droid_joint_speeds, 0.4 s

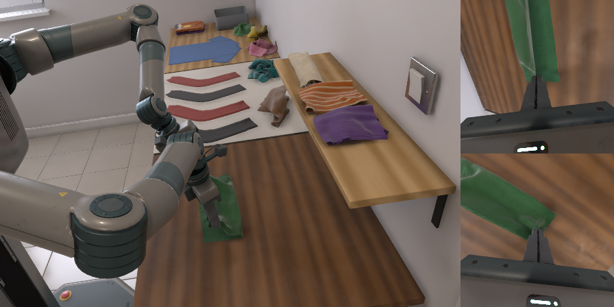R joints 79 27 -99 104 -110 74 57, 593 -74 815, 13 6 -99, 39 -92 0, 2. L joints 92 35 -125 124 -140 63 16, 576 161 821, 46 -5 -89, -89 1 -46, 2. Torso joints 710. Base. Camera 643 -810 1528, 2 83 -56, 99 -10 -11

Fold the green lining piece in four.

[-0.09, 0.02, -0.05, 0.07, -0.19, -0.06, 0.10, 1.00, -0.29, 0.04, 0.06, 0.08, -0.46, 0.23, 0.13, 1.00, -0.001, 0.000, 0.000, 0.000]
